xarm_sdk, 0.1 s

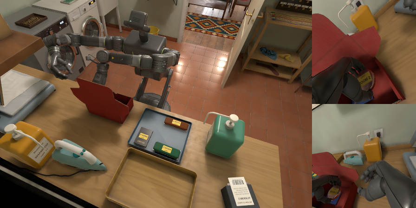R 561 -264 220, 4 80 -60, 100 -5 1, 20, tips 15 29 124, 21 64 126, 4 64 125, -12 65 122, -28 67 109. L 553 -81 126, 0 0 -100, -100 0 0, 59, tips 15 -10 124, 21 -84 125, 4 -85 125, -13 -79 122, -27 -80 109. Base. Camera 1096 470 897, -60 -21 -77, -36 93 3
right.set_servo_cartesian([561.5, -263.8, 219.8, 179.5, -52.8, 87.6])
right.set_gripper_position(177)
right.move_thumb(15.0, 29.2, 124.5)
right.move_index(21.0, 64.5, 125.6)
right.move_middle(4.1, 63.9, 125.5)
right.move_ring(-12.4, 64.6, 121.7)
right.move_little(-27.7, 67.0, 109.1)
left.set_servo_cartesian([553.4, -80.8, 126.4, 179.9, 0.1, -89.9])
left.set_gripper_position(524)
left.move_thumb(14.5, -10.3, 124.3)
left.move_index(20.8, -84.2, 125.1)
left.move_middle(3.7, -84.8, 125.2)
left.move_ring(-12.5, -78.5, 121.7)
left.move_little(-27.4, -80.0, 109.4)
base.move(0.0, 0.0, 0.0)

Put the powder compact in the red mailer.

right.set_servo_cartesian([561.5, -264.0, 219.8, 179.6, -52.8, 87.6])
right.set_gripper_position(175)
right.move_thumb(15.1, 29.1, 124.5)
right.move_index(20.9, 63.8, 125.7)
right.move_middle(4.1, 64.0, 125.5)
right.move_ring(-12.4, 64.5, 121.8)
right.move_little(-27.6, 66.5, 109.0)
left.set_servo_cartesian([554.7, -80.6, 112.2, 179.9, 0.1, -89.9])
left.set_gripper_position(395)
left.move_thumb(15.9, -27.5, 122.6)
left.move_index(20.7, -73.3, 124.2)
left.move_middle(4.1, -79.0, 124.4)
left.move_ring(-12.6, -78.7, 121.6)
left.move_little(-27.2, -80.3, 109.3)
